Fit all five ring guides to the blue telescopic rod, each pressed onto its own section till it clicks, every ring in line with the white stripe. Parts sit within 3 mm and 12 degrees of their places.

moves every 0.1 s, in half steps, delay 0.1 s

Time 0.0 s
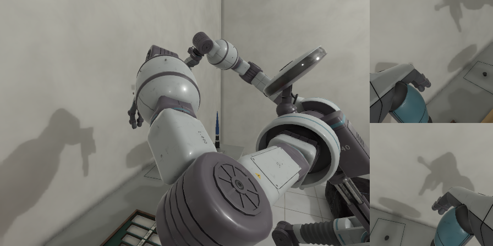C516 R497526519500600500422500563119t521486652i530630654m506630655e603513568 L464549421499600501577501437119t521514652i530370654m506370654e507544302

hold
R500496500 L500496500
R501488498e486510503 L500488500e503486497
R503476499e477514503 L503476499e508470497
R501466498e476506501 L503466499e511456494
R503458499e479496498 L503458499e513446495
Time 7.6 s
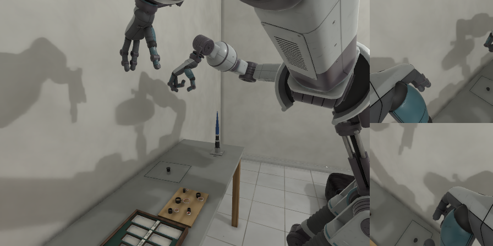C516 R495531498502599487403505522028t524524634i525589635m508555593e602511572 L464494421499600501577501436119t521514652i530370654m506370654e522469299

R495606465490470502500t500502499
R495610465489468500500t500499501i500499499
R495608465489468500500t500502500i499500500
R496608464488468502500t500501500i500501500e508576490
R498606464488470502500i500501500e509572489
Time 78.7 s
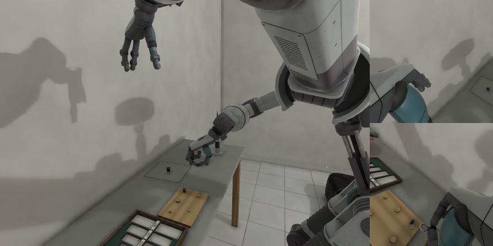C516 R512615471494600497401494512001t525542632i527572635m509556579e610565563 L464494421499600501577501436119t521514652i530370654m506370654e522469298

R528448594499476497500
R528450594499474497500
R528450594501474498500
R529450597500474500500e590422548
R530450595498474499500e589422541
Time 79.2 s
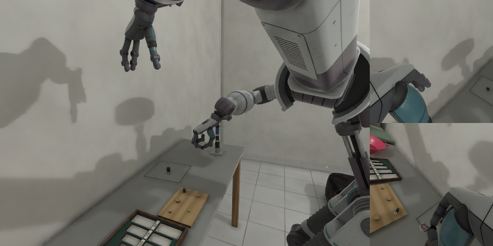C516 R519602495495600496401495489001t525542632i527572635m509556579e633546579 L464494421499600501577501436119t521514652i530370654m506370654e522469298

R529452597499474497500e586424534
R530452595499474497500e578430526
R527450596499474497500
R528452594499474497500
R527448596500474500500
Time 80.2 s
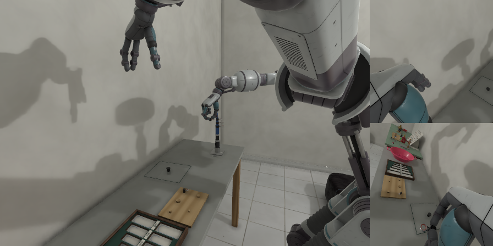C516 R534577541497600495415495448001t525542632i527572635m509556579e665524586 L464494421499600501577501436119t521514652i530370654m506370654e522469298

R532470600501480498500e522494498
R531474602499482497500e518496499
R533484603500482496500e509498499
R531490602502484496500e504500500
R528496590501488498500e504498500
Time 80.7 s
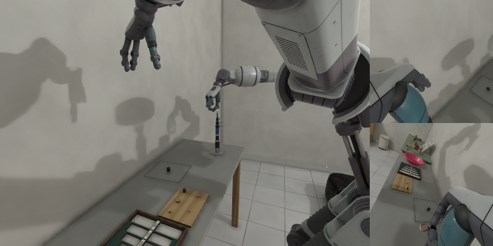C516 R543569567498600494425495434001t525542632i527572635m509556579e672522585 L464494421499600501577501436119t521514652i530370654m506370654e522469298

R523500575501490498500
R516502550
R508502527
R502504510
R499502502501498498500
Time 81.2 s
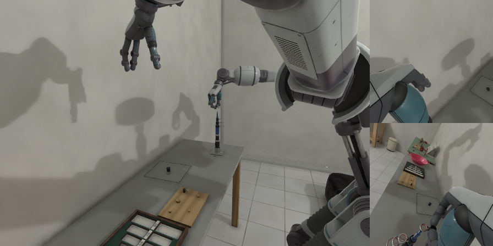C516 R547569581498600494429495430001t525542632i527572635m509556579e673522585 L464494421499600501577501436119t521514652i530370654m506370654e522469299

hold
R500500500
R502500501
R508502492
R515504485
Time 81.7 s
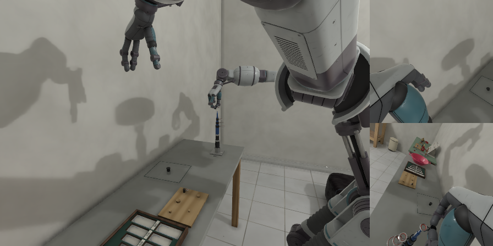C516 R548569580499600495430496429001t525542632i527572635m509556579e673522585 L463494421499600501577501436119t521514652i530370654m506370654e522469299

R515512485502500501500
R514518488
R507526494
R503530499
R500528500
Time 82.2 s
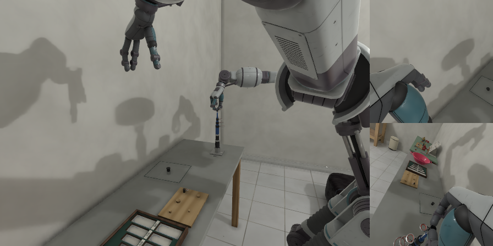C516 R550575578499600495430496429001t525542632i527572635m509556579e676524585 L464494421499600501577501436119t521514652i530370654m506370654e522469298

R500522500
R500522500
R500528500
R500528500e500500500
R500520500
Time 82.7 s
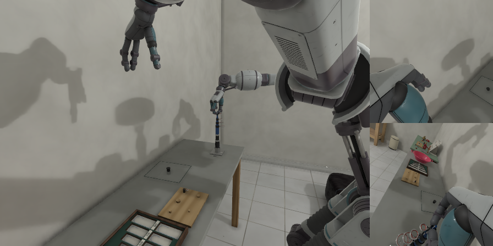C516 R550581578499600495429496429001t525542632i527572635m509556579e676526584 L464494421499600501577501436119t521514652i530370654m506370654e522469299

R500508500
hold
R500500500
hold
Rt501509496i502490494
Rt502517492i504483489m500500501
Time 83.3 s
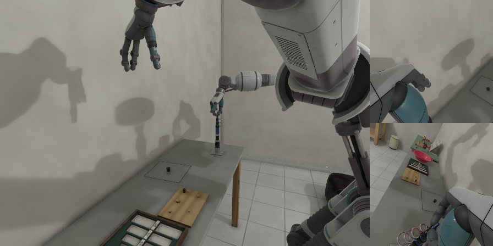C516 R550582578499600495429496429001t525542632i527572635m509556579e676526584 L464494421499600501577501436119t521514652i530370654m506370654e522469299

Rt503524487i505477484
hold
Rt503525487i505476484m500500499
hold
Rt503523488i505477485
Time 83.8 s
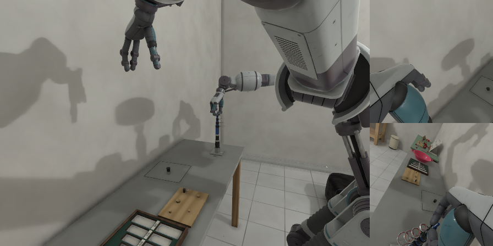C516 R550582578499600495429496429001t525543633i527572635m509556580e676526584 L464494421499600501577501436119t521514652i530370654m506370654e522469299

Rt502519490i504479487m500501497
R500502500t501515493i503483490
R500506500t501511495i503486492
R500510500i503487493
R500516500t501514494i502485491m500500501
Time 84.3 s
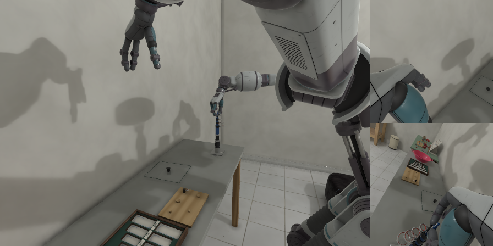C516 R550583578499600495429496429001t524542633i528572635m509557576e676526584 L464494421499600501577501436119t521514652i530370654m506370654e522469299

R500524500t502516493i503483490m500499502
R500530500t503519491i503481488
R500536500t503522489i504479488
R502542501t504525487i505477486
R502544501t504526487
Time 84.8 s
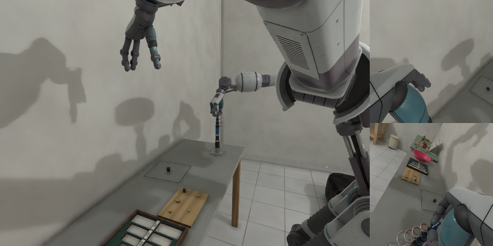C516 R550584578498600496429495429002t524542632i528571634m509556578e676526584 L464494420499600501577501436119t521514652i530370654m506370654e522469299

hold
R503530499
R502516501
R502504501
R502496501
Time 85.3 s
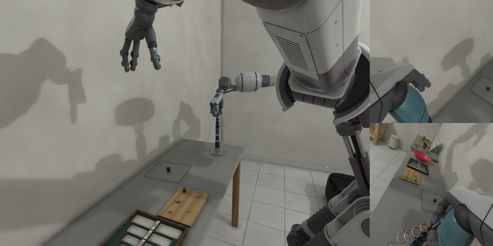C516 R550584578499600495429496429001t524542632i527571635m509556578e676527584 L464495421499600501577501436119t521514652i530370654m506370654e522469299

R501494498
R501496498i505476485
hold
hold
Rt503519490i504481488
Rt501507497i501493497
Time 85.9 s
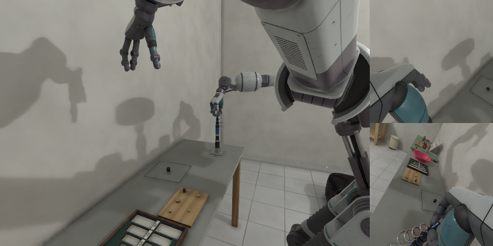C516 R550583578499600495429496429000t524543633i527571636m509556578e676527584 L464494421499600501577501436119t521514652i530370654m506370654e522469298

Rt500499500i500501500
hold
R500500500t500499500i500501500
Ri500501499
Rt501498499i500503499
Rt501494499i499508499m500499504
Rt501491500i499509500m500498508
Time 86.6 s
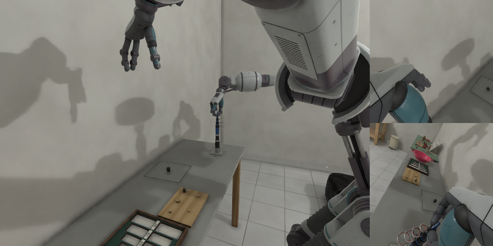C516 R550583578499600495430496429005t523540634i527574636m509556578e676527584 L464494421499600501577501436119t521514652i530370654m506370654e522469298

Rt500495500i499506500m500498509
R497500501t500499500i500502500m500499509
R492498508t500502500m500501507
R482492518t500502500i500499500
R466484534e461492505
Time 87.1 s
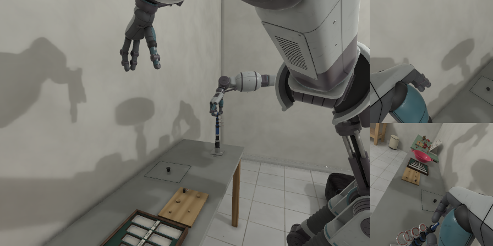C516 R549582579499600495430496429013t524534633i526582635m509554591e674527585 L464494421499600501577501436119t521514652i530370654m506370654e522469299

R451476540m500500501
R442470515500498500500
R442470474500496500500
R456472430502494501500e462490502
R470478401502492501500e478488502
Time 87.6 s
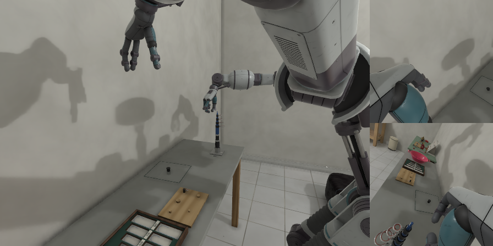C516 R536576581499600495431495428012t524535633i526581635m509554592e661525586 L463494421499600501577501436119t521514652i530370654m506370654e522469299

R480482388502490501500e482492501
R482486388500488500500e476498501
R479488389499488502500e470500498
R477498389497486501500e464502498
R477510389497486501500e458508498
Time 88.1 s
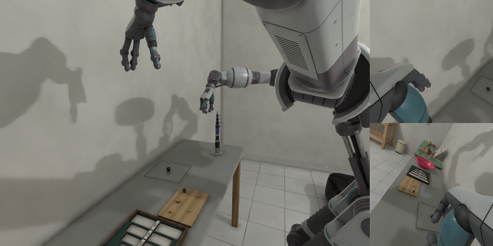C516 R531572555499600496437496422012t524535633i526581635m509554593e656523586 L464494421499600501577501436119t521514652i530370654m506370654e522469299

R476520390500486500500e450512496
R475528394499484502500e447518493
R474536396499484502500e441522491
R475552403497484501500e440528488
R474562407497484501500e439534485
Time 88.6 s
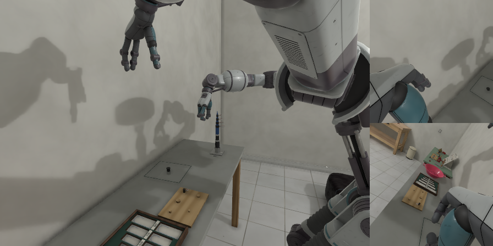C516 R524579524499600496450496414012t524535633i526581635m509554593e640528584 L464494421499600501577501436119t521514652i530370654m506370654e522469299

R473566413499484502500e439536481
R476574416499484502500e438542478
R476576418499484502500e438544476
R476576418499484502500e437546474
R476574418501484503500e437544469
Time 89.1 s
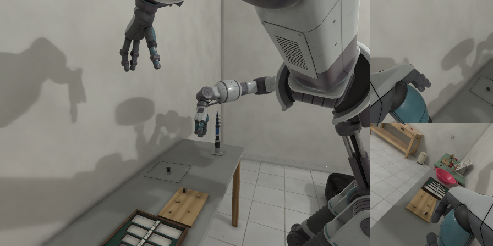C516 R518597502500600495463495407012t524535633i526581635m509554593e623539578 L464494421499600501577501436119t521514652i530370654m506370654e522469299

R476576418501484503500e437544465
R472576421499486502500e436544460
R467578423499486502500e434548455
R461578427499486502500e432548450
R455578431499488502500
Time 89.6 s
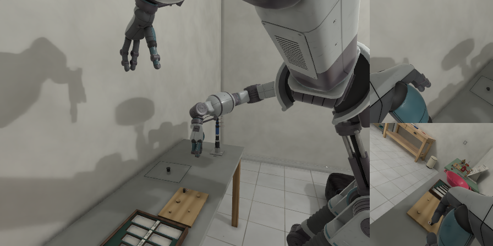C516 R510617481499600495476495403012t524535633i526581635m509554593e605551567 L464494421499600501577501436119t521514652i530370654m506370654e522469299

R446574436499490502500
R441572443501490503500
R446562454501492503500e440534440
R454550466e453522452
R469532481502498501500
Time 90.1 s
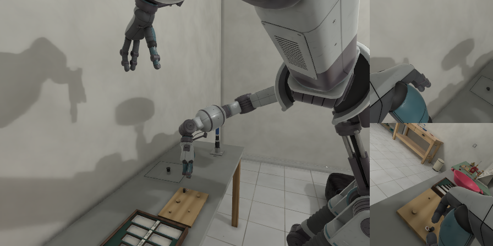C516 R497634468499600495484495401012t524535633i526581635m509554593e592560554 L463494421499600501577501436119t521514652i530370654m506370654e522469299

R483518489
R493506497499500502500
hold
hold
hold
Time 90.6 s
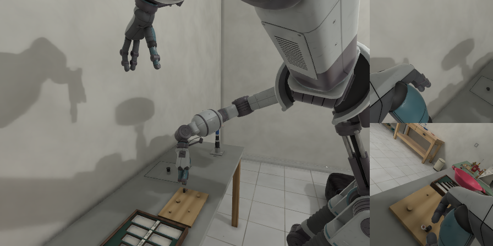C516 R493639465499600495485495401012t524535633i526581635m509554593e587562549 L464494421499600501577501436119t521514652i530370654m506370654e522469299

R497506492
R494512484
R489520474500498500500
R486524470t500501500i500498500
R490528476t500499500i500499500
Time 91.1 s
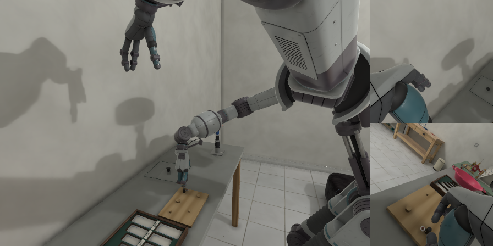C516 R491642461499600495486495401012t524535633i526581635m509554593e585565545 L464494421499600501577501436119t521514652i530370654m506370654e522469299

R494528489t500502499i500497499m500500499
R497526497t500501500i500499500m500500501
R500524500t501500500
R500516500t500503499i500497499m500500499
R500508500t500500501i500499500m499500500
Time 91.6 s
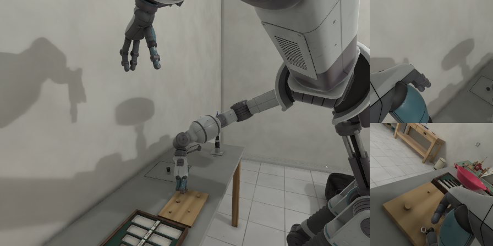C516 R490649459499600495486495401010t524536633i526579635m509554593e584569542 L464494421499600501577501436119t521514652i530370654m506370654e522469299

Rt500501500i500499500
Rt500503499i500497499m500500498
Rt500502500i500498500m500500501
Rt500504500i501496500
Rt500503501i501496501
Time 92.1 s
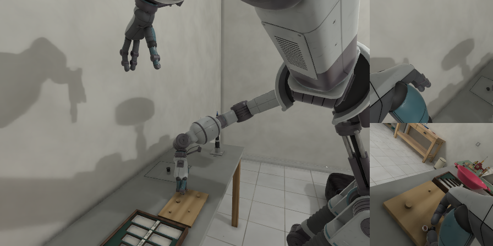C516 R490649458499600495486495401005t524539632i527576635m508554592e584569542 L464494421499600501577501436119t521514652i530370654m506370654e522469299

Rt500504501
Rt500503500i500496500
Rt500498500i500495500
Rt500500499i500499499
Rt500503498i500497498m500500498
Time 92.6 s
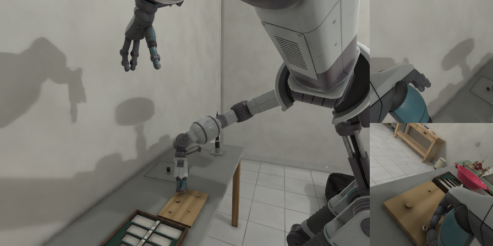C516 R490649459499600495486495401001t524540633i527570636m508554593e584569542 L464494421499600501577501436119t521514652i530370654m506370654e522469299

R500502500t501508497i501496497m501499496
R500500500t501508497
R500492500t500504499i500498499m500500496e496488505
R500482500t500504499i500497499m500500496
R500470500m500500496
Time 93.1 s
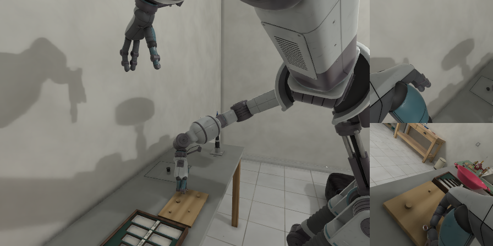C516 R490648459499600495486495401000t524543633i527571635m509554589e584568542 L464494421499600501577501436119t521514652i530370654m506370654e522469299

R500466500i501496498m500500496
R500462500
R500466500t501505498i501495498m500500496
R499478502t501504499i501496499m500500496
hold
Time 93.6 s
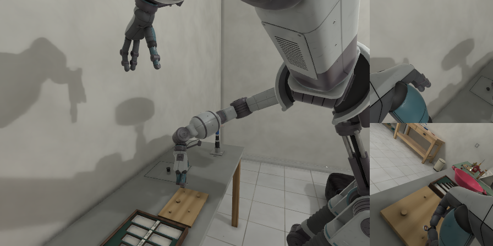C516 R490639459499600495486495401000t524543633i527570635m509554582e584563545 L464494421499600501577501436119t521514652i530370654m506370654e522469298

Rm500501498
Rm500502499
hold
R508492501
R519480501
R535462504e519474532
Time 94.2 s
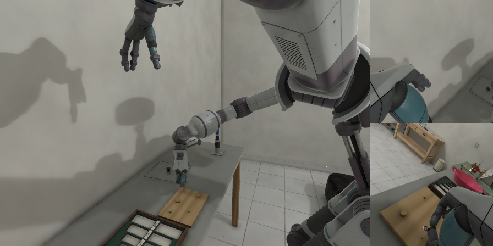C516 R491639459499600495486495401000t524543633i528571635m509556580e584563545 L463494421499600501577501436119t521514652i530370654m506370654e522469299

R548448509e529466545
R559432525i500496498e543458557
R564426540500502500500t501505498i500495498m500500499e554458562
R554426562500506500500t501506497i500494497e563456563
R543432579499510497500t501507497i501494497e568460561
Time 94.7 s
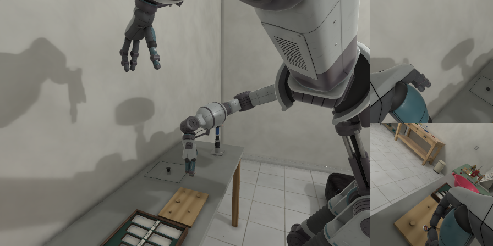C516 R504622465498600496485495401000t524543633i527570635m509556579e597552561 L464494421499600501577501436119t521514652i530370654m506370654e522469298

R536438591499512497500t501508497i501493497e569462557
R532440594499512497500t501508496i501492496e574462552
R530440595498514499500e575462549
R528440594500516500500
R531444593501518498500
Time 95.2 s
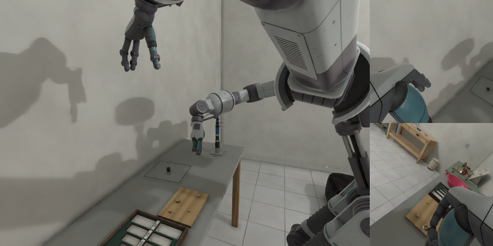C516 R513606488497600495474494404000t524543633i527570635m509556579e616543574 L463494421499600501577501436119t521514652i530370654m506370654e522469298

R530440595501518498500
R531442593500518500500e576460532
R531442593500518500500e575458529
R529440592500520500500e574462524
R531442593500520500500e574468520
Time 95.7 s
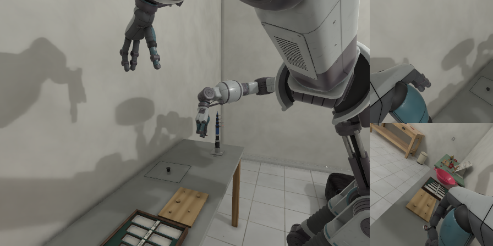C516 R521591512496600496458494409000t524543633i527570635m509556579e636533582 L464494421499600501577501436119t521514652i530370654m506370654e522469298

R531440593500520500500e572466515
R531442593501520498500e569468511
R529442592500518500500e565468510
R531444593500518500500
R532448596500518500500
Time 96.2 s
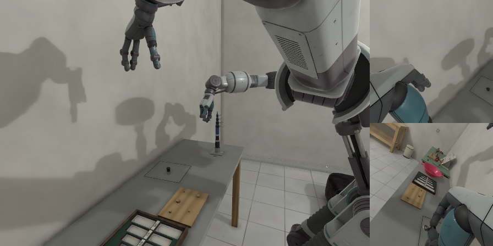C516 R528577533495600496444494417000t524543633i527570635m509556579e651526585 L464494421499600501577501436119t521514652i530370654m506370654e522469298

R533450598502518501500
R536466600501516498500e558478500
R539476603501516498500e555480499
R541490604500514500500e554490496
R543502600502512501500e552498496
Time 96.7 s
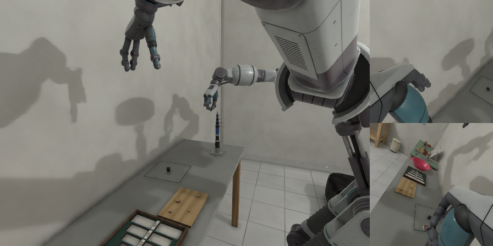C516 R538566559494600497432494427000t524543633i527570635m509556579e667521586 L464494421499600501577501436119t521514652i530370654m506370654e522469298

R538510590502510501500
R533516572501508498500
R521512548501506498500
R513508527
R504504510
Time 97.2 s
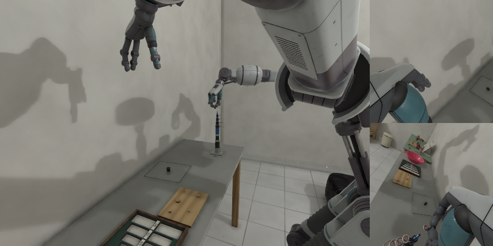C516 R547568580494600497426494433000t524543633i527570635m509556579e677522585 L464494421499600501577501436119t521514652i530370654m506370654e522469298

hold
hold
hold
R506502492501496503500
R512504486501492503500
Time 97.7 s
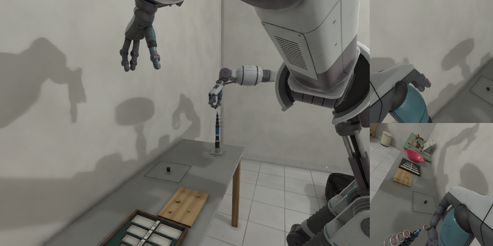C516 R547569581494600498426494433000t524543633i527570635m509556579e678522585 L464494421499600501577501436119t521514652i530370654m506370654e522469299

R516508483501492503500
R512512486501492503500
R508516492
R503516497
R501516498
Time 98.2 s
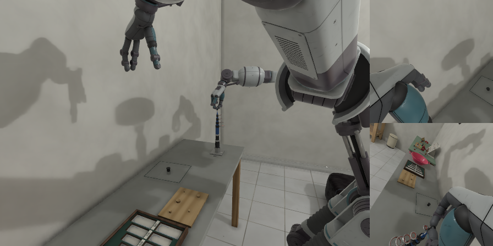C516 R550571578491600499430493429000t524543633i527570635m509556579e680523584 L464494421499600501577501436119t521514652i530370654m506370654e522469298

R500516500
R500516500e500498500
R500516500
hold
hold
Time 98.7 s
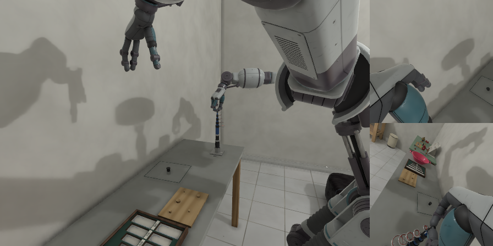C516 R550575578492600499430493429000t524543633i527570635m509556579e680524584 L464494421499600501577501436119t521514652i530370654m506370654e522469298

hold
Rt501510496i502490494
Rt503518491i504483489m500500501
Rt504524486i505477484
Rt504525486
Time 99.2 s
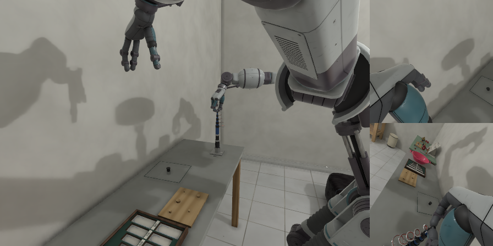C516 R550575578492600499430493429000t524544633i527570635m509556579e680524584 L464494421499600501577501436119t521514652i530370654m506370654e522469298

Ri506476484m500500499
hold
Ri505476483
R501502498500496500500
R501506498500492500500
